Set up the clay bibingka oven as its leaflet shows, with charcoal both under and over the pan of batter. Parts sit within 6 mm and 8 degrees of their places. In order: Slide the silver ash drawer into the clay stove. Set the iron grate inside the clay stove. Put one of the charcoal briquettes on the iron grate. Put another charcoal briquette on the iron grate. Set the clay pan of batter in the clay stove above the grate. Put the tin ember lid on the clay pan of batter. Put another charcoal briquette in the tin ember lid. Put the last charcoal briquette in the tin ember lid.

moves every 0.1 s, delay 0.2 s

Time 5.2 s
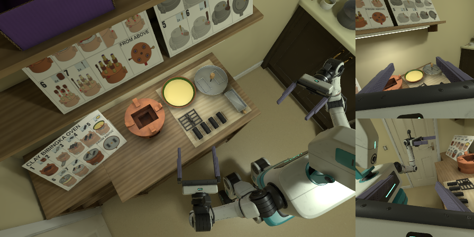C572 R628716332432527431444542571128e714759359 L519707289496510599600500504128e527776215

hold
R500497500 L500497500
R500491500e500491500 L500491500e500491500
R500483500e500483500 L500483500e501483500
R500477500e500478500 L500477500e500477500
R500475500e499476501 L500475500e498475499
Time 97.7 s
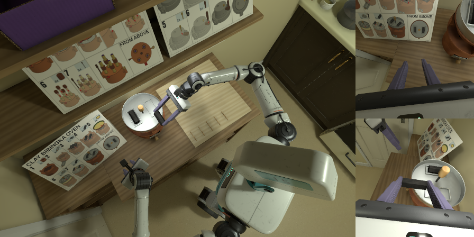C572 R473746338437565458445501584074e589716380 L439763276459587529557499582042e472719183

R482506533
R487506523
R492505514
R497503506500501500500
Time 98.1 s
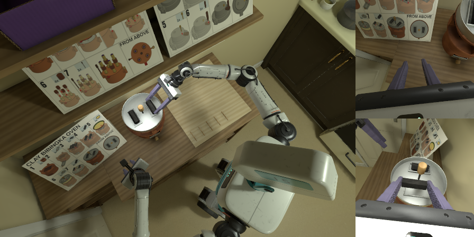C572 R465748352436564458445500584074e582718377 L439763276459587529557499582042e472719183

R500502502
hold
hold
R500505500
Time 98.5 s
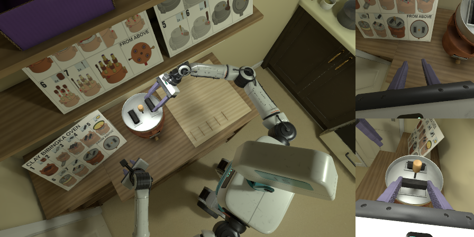C572 R464749353436564459446500584074e581718377 L439763276459587529557499582042e472719183

R500511500
R500514501
R500513501
R500512500
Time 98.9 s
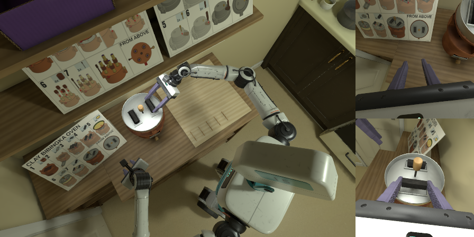C572 R464753353436564459446500584074e581720377 L439763276459587529557499582042e472719183

R500510500501500500500
R500505500
hold
hold
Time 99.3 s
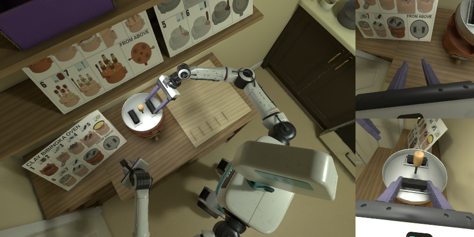C572 R464757353436565459446500584074e582722377 L439763276459587529557499582042e472719183

R500500500500500500522
hold
hold
hold
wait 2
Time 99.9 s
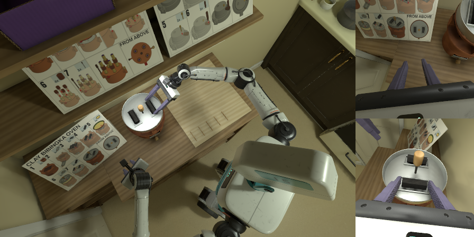C572 R464757353436565459446500584093e582722377 L439763276459587529557499582042e472719183

R503496502
R509490505
R519484508500502500500
R531480511500504500500
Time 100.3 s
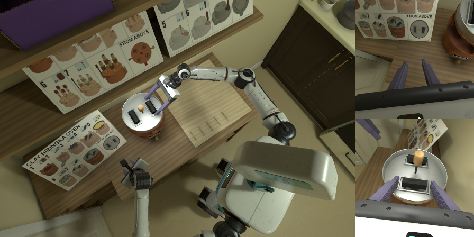C572 R465756354436565459446500584096e583721378 L439763276459587529557499582042e472719183

R542483510500506500500
R548490506499510500500
R550496502499512499500
R549497501500511499500
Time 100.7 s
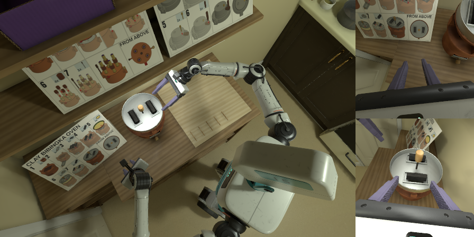C572 R477749358433565463452499588096e596719382 L439763276459587529557499582042e472719182

R544497502500510500500
R537498502499508500500
R528499501499506499500
R519500501500504499500
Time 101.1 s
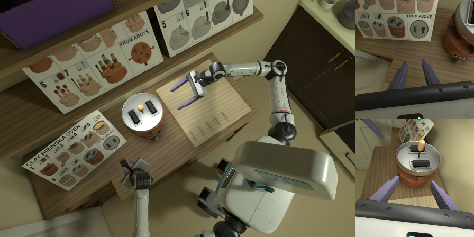C572 R501747360427564477470499595096e625717384 L439763276459587529557499582042e472719182

R510500500500502499500
R504500500
hold
hold
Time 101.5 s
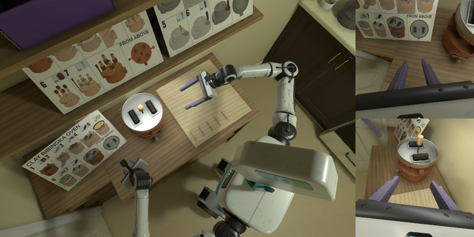C572 R508746360426565481475500597096e631717383 L439763276459587529557499582042e472719182

hold
hold
hold
hold
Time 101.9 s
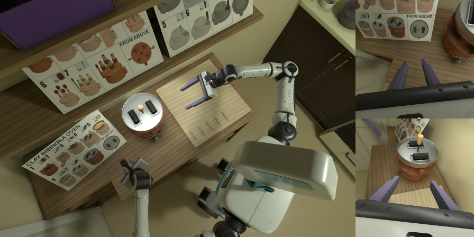C572 R508746360426565481475500597096e631717383 L439763276459587529557499582042e472719183

hold
hold
hold
hold
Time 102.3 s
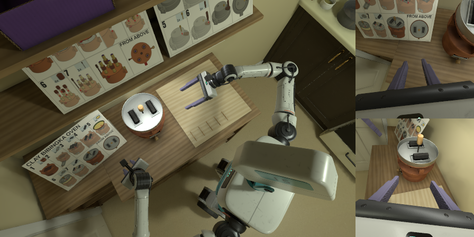C572 R508746360426565481475500597096e631717383 L439763276459587529557499582042e472719183

hold
hold
hold
hold
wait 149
done
